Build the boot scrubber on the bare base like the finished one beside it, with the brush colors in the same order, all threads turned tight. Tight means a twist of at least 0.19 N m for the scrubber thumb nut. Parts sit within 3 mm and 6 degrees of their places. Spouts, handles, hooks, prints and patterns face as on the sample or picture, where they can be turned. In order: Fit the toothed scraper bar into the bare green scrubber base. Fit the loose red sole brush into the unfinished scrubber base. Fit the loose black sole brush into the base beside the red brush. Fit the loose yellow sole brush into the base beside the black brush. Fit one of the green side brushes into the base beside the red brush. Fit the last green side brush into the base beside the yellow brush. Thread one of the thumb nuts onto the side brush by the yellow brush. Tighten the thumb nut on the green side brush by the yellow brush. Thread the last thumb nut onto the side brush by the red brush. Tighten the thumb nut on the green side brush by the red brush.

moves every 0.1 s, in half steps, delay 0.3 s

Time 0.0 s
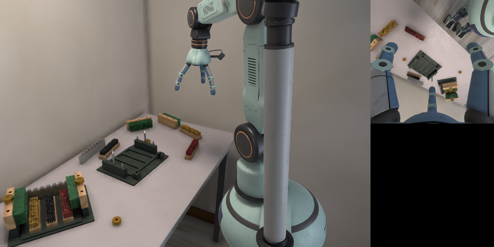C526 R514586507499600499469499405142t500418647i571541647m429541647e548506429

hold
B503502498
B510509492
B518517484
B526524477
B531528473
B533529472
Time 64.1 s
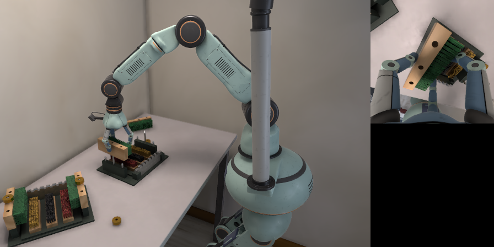C526 R433645493496600502549500587070t500460649i537524648m463524648e506532492

R502502499499500498500
R497512499498500497500
R496522500497500495500
R497528502497500495500
R498530501497500495500
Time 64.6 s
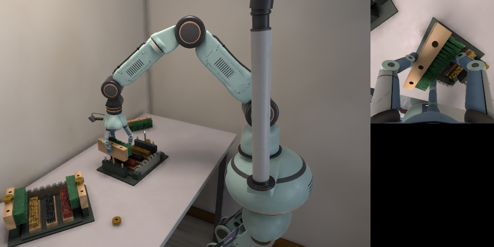C526 R433646493496600502550500587070t500460649i537524648m463524648e506532492

R498528501
R500528500
R500522500
R500518500
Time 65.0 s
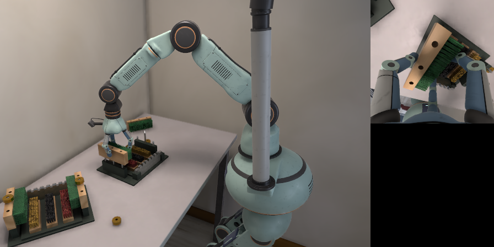C526 R432652493500600500550500587070t500460649i537524648m463524648e502537492

R500512500
hold
hold
hold
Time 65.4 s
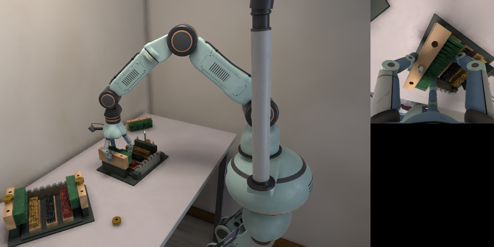C526 R432657493500600500550500587070t500460649i537524648m463524648e500539493

hold
Rt500483499i514508500m486508500
Rt500482499
R499500498t500480499i514508499m486508499
Rt500491498i508504498m492504498
R500500500t500503499i502499499m498500499
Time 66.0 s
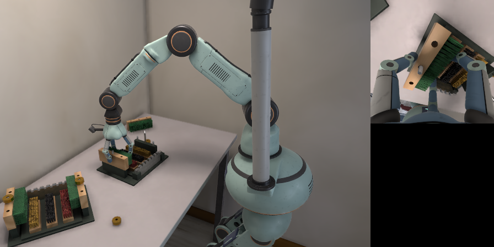C526 R432658493500600500550500587082t500453649i542527649m458527649e500539493

Rt500508499i499497499m501498499
Rt500508499
Rm502498500
hold
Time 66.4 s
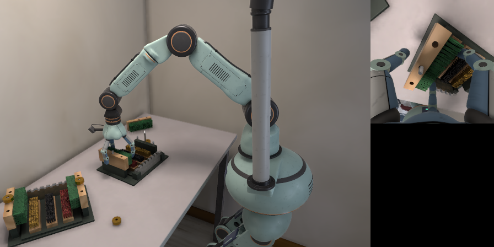C526 R432658493500600500550500587103t500443648i552531647m448532647e499539493

Rt500501500
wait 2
R500488500t500493500
R500472500
R501446502500498500500
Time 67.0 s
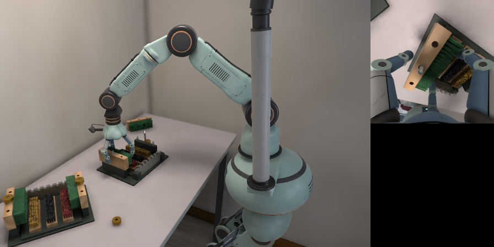C526 R432658493500600500550500587095t500449647i551529647m450529647e499539493

R501428506500492500500
R501426522500472500500
R504438542499452498500
R503456554499438498500
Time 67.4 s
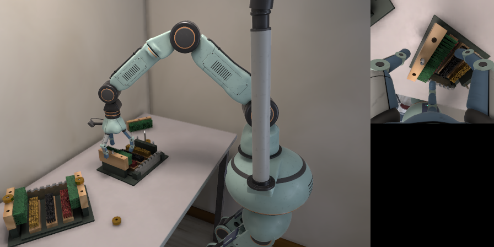C526 R432649494500600500548500588100t500442647i551529647m450529647e502536493

R505474555500434500500
R505484555502432499500
R506490557502432499500
R506496557499432498500
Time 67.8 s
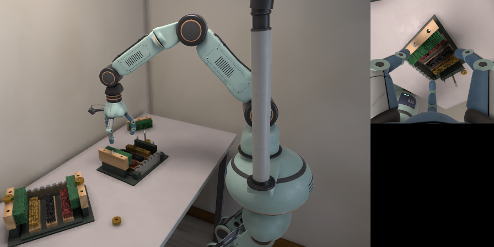C526 R433637503500600499513501599100t500442647i551529647m450529647e508531495

R504500558499432498500
R506502557502432499500
R506502557500432500500
R505504555500432500500
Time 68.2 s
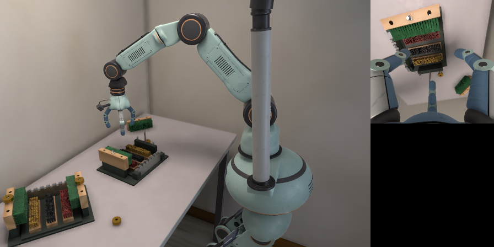C526 R434635515500600499462501592100t500442647i551529647m450529647e509531500

R505506555500432500500
R506508557502432499500
R506510557502432499500
R504510558500430500500
